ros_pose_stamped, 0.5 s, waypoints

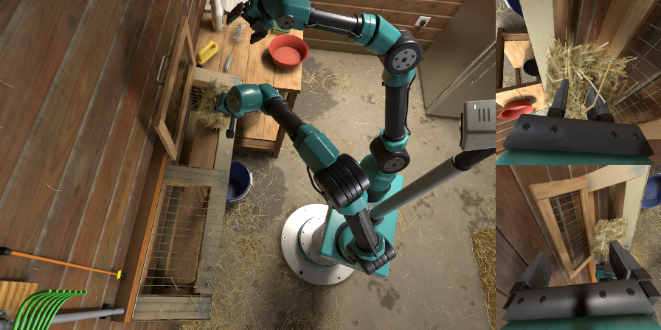R 691 -236 1396, 64 16 -75, -73 -18 -66, 94. L 693 -45 1190, 50 -17 -85, 86 22 47, 31. Camera 427 527 2135, 10 -39 -92, -94 -34 4
right_pose: {position: {x: 0.6908, y: -0.2359, z: 1.3955}, orientation: {x: -0.738, y: 0.577, z: -0.216, w: 0.276}}
right_gripper: {position: 0.0940}
left_pose: {position: {x: 0.6932, y: -0.0447, z: 1.1901}, orientation: {x: 0.616, y: 0.738, z: 0.101, w: 0.256}}
left_gripper: {position: 0.0312}

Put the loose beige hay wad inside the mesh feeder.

right_pose: {position: {x: 0.6906, y: -0.2365, z: 1.3954}, orientation: {x: -0.739, y: 0.577, z: -0.215, w: 0.275}}
left_pose: {position: {x: 0.7120, y: -0.0379, z: 1.1401}, orientation: {x: 0.623, y: 0.731, z: 0.105, w: 0.256}}
left_gripper: {position: 0.0210}
